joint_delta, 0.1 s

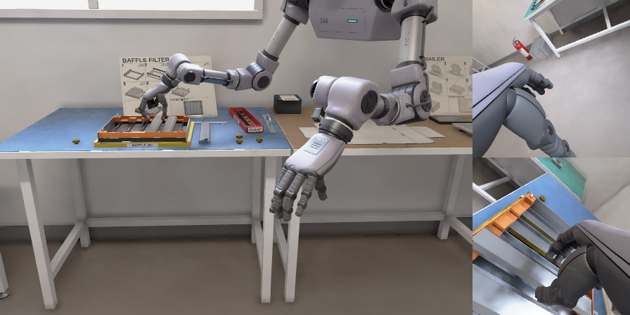R joints 13 22 88 2 -69 31, 543 -469 856, 0 -3 -100, 87 -50 1, 44, tips 15 16 124, 23 74 125, 5 75 126, -12 41 59, -27 38 53. L joints 22 22 84 23 -70 -2, 594 424 885, 0 0 -100, -100 0 0, 96, tips 15 12 123, 26 -105 124, 5 -106 125, -16 -106 122, -40 -102 103. Torso joints 480. Base. Camera 1071 926 1225, -51 -79 -34, -84 54 1

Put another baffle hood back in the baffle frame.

R443510601505452526499t500501500i500501500m500501500r500499506l500500504 L499500501500500500500 B500500500
